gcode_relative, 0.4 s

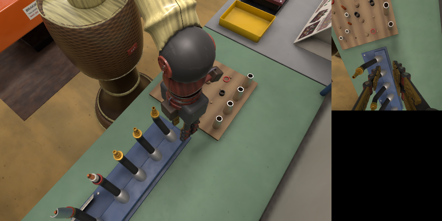R 612 -244 188, 0 -1 -100, 96 -28 0, 35. Camera 719 -423 711, -29 33 -90, 82 58 -5

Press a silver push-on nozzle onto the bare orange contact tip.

G91 G1 X43.0 Y89.3 Z-45.7 A0.1 B0.0 C30.3 S34.7
